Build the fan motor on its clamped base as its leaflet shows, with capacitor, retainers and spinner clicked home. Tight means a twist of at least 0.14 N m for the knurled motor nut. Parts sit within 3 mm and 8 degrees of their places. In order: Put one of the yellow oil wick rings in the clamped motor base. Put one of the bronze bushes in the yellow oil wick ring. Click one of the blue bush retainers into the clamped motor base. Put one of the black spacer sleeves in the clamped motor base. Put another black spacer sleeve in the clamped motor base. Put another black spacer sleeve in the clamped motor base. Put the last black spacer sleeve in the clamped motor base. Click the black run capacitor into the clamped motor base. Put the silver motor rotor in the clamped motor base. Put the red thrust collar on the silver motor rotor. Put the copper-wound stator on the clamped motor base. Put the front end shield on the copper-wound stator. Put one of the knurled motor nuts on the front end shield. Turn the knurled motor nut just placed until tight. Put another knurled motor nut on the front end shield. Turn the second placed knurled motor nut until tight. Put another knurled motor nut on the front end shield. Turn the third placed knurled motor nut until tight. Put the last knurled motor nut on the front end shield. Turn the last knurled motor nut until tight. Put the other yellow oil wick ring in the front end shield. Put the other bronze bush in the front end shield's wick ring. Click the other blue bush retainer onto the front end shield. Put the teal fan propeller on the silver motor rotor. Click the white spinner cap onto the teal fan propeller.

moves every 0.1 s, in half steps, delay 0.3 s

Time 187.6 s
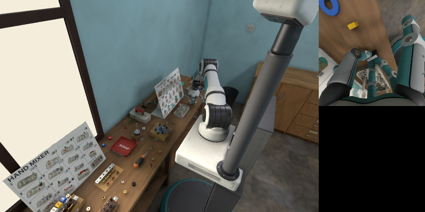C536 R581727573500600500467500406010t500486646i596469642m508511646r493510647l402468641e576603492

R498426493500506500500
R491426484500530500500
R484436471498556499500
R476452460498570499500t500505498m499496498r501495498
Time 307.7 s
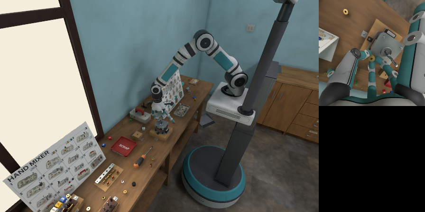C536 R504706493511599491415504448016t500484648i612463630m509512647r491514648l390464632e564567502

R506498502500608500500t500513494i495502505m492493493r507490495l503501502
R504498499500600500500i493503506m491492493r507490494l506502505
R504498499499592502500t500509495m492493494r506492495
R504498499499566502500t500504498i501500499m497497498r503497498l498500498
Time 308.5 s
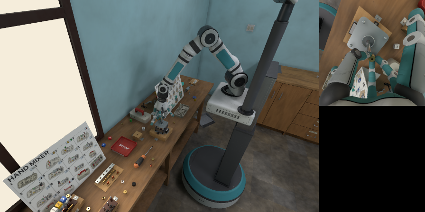C536 R505706493492599489438504578014t500486647i607465634m510512648r491513648l398467638e570561503

R499498502500402500500t500497500m501502500r499502500
R500498500500396500500t500495500i501500499m503505500r497504499l497499497
R500498500500392500500m502504499r498503499l495499496
R500498500500388500500t500503500i502499498m496497499r502496499l494498494
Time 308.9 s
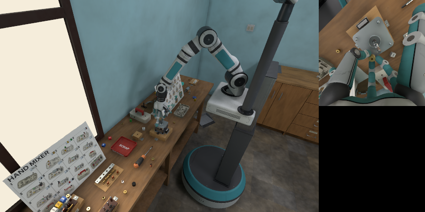C536 R505706493498599487409504541018t500484647i611464631m511513648r490514648l394465635e568562504

R501498498500384500500t500506500m495495499
R501498498500398500500t500506500
R502498501500476500500t500502499m496495499r503495499
R503498503500558500500t500504498m499498499r502498499
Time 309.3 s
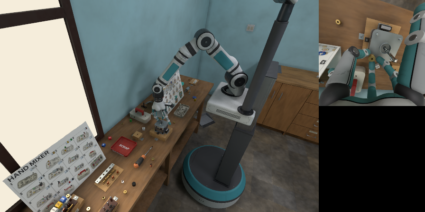C536 R505706493509599490409504458021t500482647i612463630m511515647r489515647l391464633e565566503

R505498504500598500500t500508496i498501502m497495497r504496497l497500498
R506498502500612500500t500512494i495502505m494493494r505493495l501501501
R506498502499614502500t500512493i493503506m492491493r505491494l504502503
R504496501499610502500i493502506l507502505
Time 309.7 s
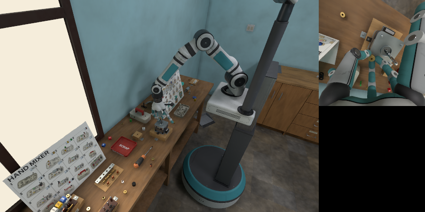C536 R505706493509599490409504458015t500484647i613463629m510512648r491513647l392464633e565566503

R504496499500602500500t500511494i494502505l506502505
R504496499500594500500i494502505l506502504
R504496499500578500500t500506497i498501502m496495497r503495497l502501502
R504496499500550500500t500501500i502499498m500499500r501500500l498499498
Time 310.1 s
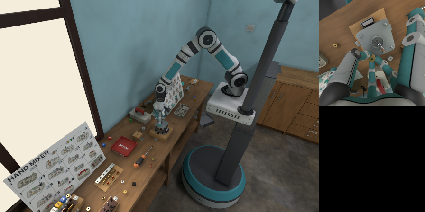C536 R505706493498599486409504541013t500486647i606466635m509512647r491512646l396466637e568563504

R504496501500508500500t500499500i504499497m501500500r500501500
R504496501500456500500m500500499
R502498501500422500500t500499499i504499497m500500499r499500499l501500500
R499498502498406499500i502499498m500501499r499501499l501501500
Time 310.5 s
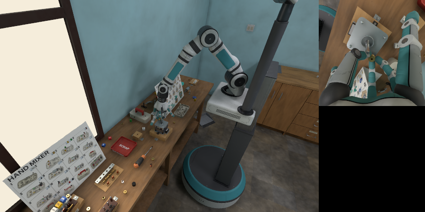C536 R505706493492599489438504579016t500485647i603467638m510513647r491514647l398467638e570561503

R499498502498398499500t500496500m503503500r498503500l495499496
R500498500500392500500m503504500r498504500
R501498498500388500500t500499500i504499497m500501500r500501500l490496492
R501498498500386500500t500505500i507498494m497496500r503496500l485495488
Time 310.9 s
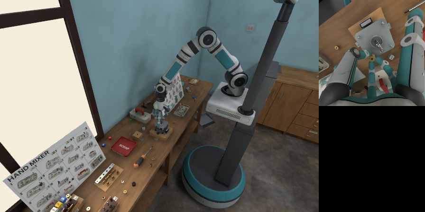C536 R505706493500599486405504530018t500483647i606466635m510514647r490514646l404469642e568563504

R500498500499386502500m497496500r502496500
R502498501500442500500t500505500m497496500r503496500
R502498501500528500500t500500499m497496500r503496500
R504498501500586500500t500501499m499499500r500499500
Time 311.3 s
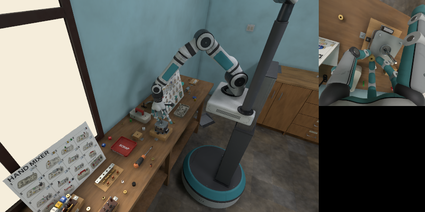C536 R505706493511599491416504446019t500483647i611464631m510514647r490515647l394466636e565566503

R505498504500608500500t500507497i499500500m497497498r501497498
R506498502500612500500t500512495i496501503m495494495r503493496l503501503
R506498502500612500500t500512494i494502505m494492494r505490494l507502506
R504498501499606502500i494502505r505490494l508502507
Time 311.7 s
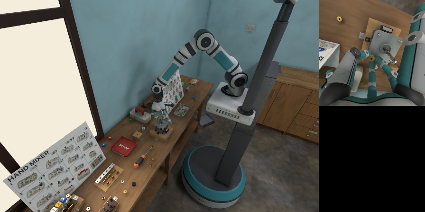C536 R505706493508599488405504471016t500484647i613464629m509512648r491514647l387464630e565566503

R504498501499598502500i494502505m493493494l507502506
R504496499500588500500t500508496i496501503m495495496r504492496l503501503
R504496499500562500500t500503499i501500499m498498499r501498499l499500499
R504496501500534500500t500499500i504499497m500500501r500501500l496499497
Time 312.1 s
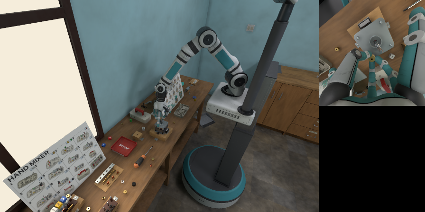C536 R505706493496599486414504551013t500486647i606466634m509511647r491513647l394465635e568563504

R504498501500514500500m500501500
R502498501t500499499m500501499r499501500
hold
Rt500497500m501502500r498502500
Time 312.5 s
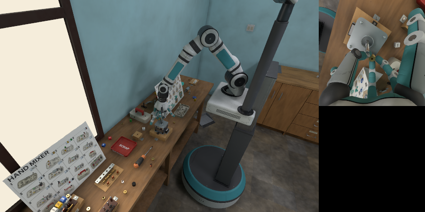C536 R505706493492599489441504581016t500485647i607466634m511512648r491514647l395466636e570561503

Rt500493500i501499499m503505500r496504500l498499498
Rt500494500i503499497r497503500l496499497
Ri504499497m501503500
R502498501500496500500t500501500i503499497m499500500r500499500l496499496
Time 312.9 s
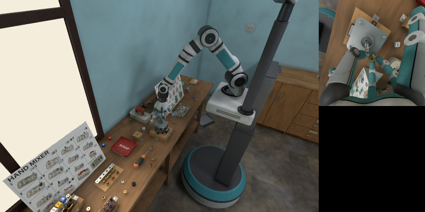C536 R505706493492599489442504581020t500483647i608465633m511514647r490516647l393465634e570561503

R502498501500466500500i502499498l497499497
R502498501500430500500
R501498503500412500500
R499498502500404500500
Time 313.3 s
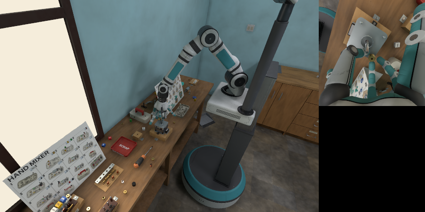C536 R505706493492599489438504578027t500479647i612464630m513517647r488517647l389464631e570561503

R500498500500396500500
R500498500500390500500
R502498501500386500500t500502500m498498500r502498500
R501498498500384500500t500505500m497496500r503496500
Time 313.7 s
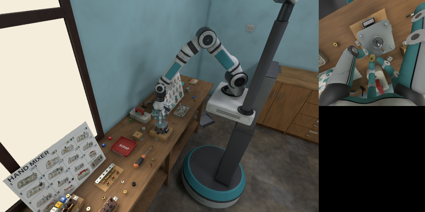C536 R505706493501599486402504520025t500480647i612463629m512516647r488517647l388464630e568563504

R501498498500406500500m497496500r503495500
R503498499500484500500t500505500m497495500r503495500
R504498501500564500500t500505500m497495500
R505498504500602500500t500500499m496495499r501500499
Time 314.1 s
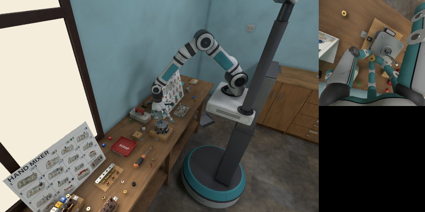C536 R505706493511599492421504439019t500483647i612463629m510514647r490514647l388464630e565566502

R506498502500612500500t500504497m497497497r503496497
R506498502499612502500t500508495i496502504m494494495r505492495l504501503
R506498502499608502500t500512494i494502505m492492493r507489494l506502505
R506498502500602500500i494502505l506502505
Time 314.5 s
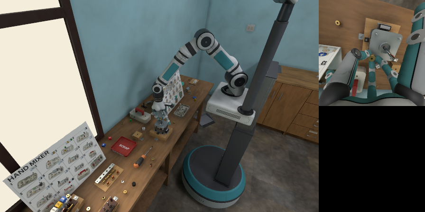C536 R505706493507599488402504482015t500484647i612463629m509511648r491513648l388464630e565565503

R506498500500596500500i494502505r506490494l506502505
R504498499500576500500t500505497i499500501m496496497r503495497l501500501
R504496499500546500500t500499500i503499498m500500501r500501500l497499497
R504496499500502500500i504499497m500501500
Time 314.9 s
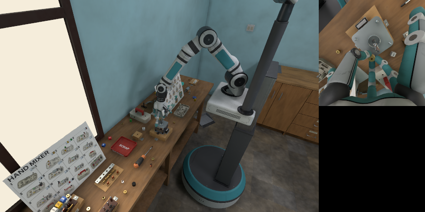C536 R505706493495599487419504559013t500485646i607465634m509511647r492512647l393466634e568562504

R502498501500452500500t500499500r499500500
R501498503500420500500t500499500m500500499r499500499
R500498500500404500500t500498500m501500499r499501499
R500500500500398500500t500496499m503503499r498504499
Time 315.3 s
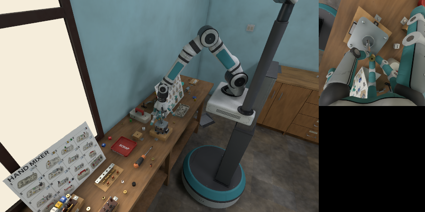C536 R505706493493599489432504573017t500484647i609465633m510513648r491514648l392465633e570561503

R500498500500392500500t500497500m503503500r498504500
R500498500500386500500t500500501i504499496m499499500r500499500l496499497
R500498500500384500500t500504501m496496500r503496500
R501498498500388500500t500505500r503495500
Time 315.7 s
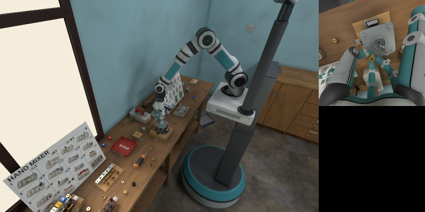C536 R505706493503599487400504508021t500481646i609465633m511514647r489516647l391465632e567564504

R503498499500450500500t500506499i501499499m496495499r503495499
R504498501500538500500t500501499m499499499r503495499
R503498503500590500500t500504498m498497498r502497498l501500501
R505498504500610500500t500508495i495502504m495494496r504494496l504501504
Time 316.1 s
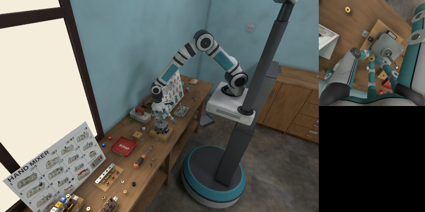C536 R505706492512599493426504433016t500484647i613464629m509512647r490513647l387464629e564567502

R506498502500612500500t500512493i494502505m492491494r505492494l506502505
R506496502499610502500i494502505l506502505
R506496502499606502500t500510495i494502505r505491495l506502505
R506496500498598499500i494502505l506502505
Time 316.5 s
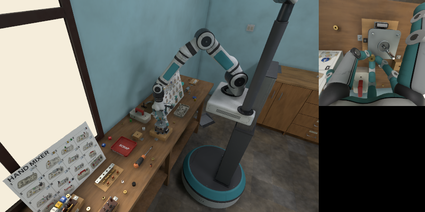C536 R505706493505599487400504495014t500485646i610464631m509511647r492513647l389464631e566565503

R504496499498586499500t500507497i497501502m494494496r504494497l504501503
R504496499500558500500t500502499i502499499m498498499r501498499l499500499
Rt500500499i504499497m501500500r500500499l496499497
R504498501500472500500t500499499r500500499
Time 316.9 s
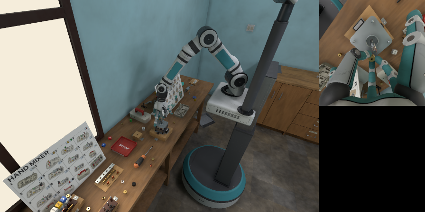C536 R505706493494599487425504567013t500486646i603467637m509511647r491513647l396467637e569562504

R502498501500430500500i503499497m500500499r499500499
R500498500500408500500t500499500i503499497m500501499r499501500
R500498500500400500500t500496500i503499497m502503499r498503500
R500498500500394500500i503499497
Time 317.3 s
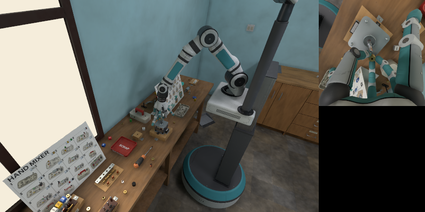C536 R505706493494599487426504567017t500484646i604466637m510513648r491514647l393466635e569561503

R500498500500390500500m502503500l499500499
R500498500500386500500t500503501i510497492m497497500r502497500l494498495
R500498500500384500500r503496500
R503498499500418500500t500504501m496496500r503496500
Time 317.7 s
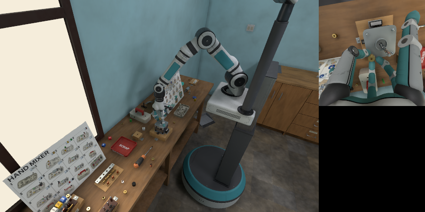C536 R505706493505599487400504494023t500481646i603467638m512515647r489516647l393466635e567564504

R504498501500502500500t500505500m496495500r503495500
R503496503500574500500t500501500r500499500
R503498503500604500500t500503498m498497498r501497498
R506500502500612500500t500507496i500499500m495494495r503494496l501500501
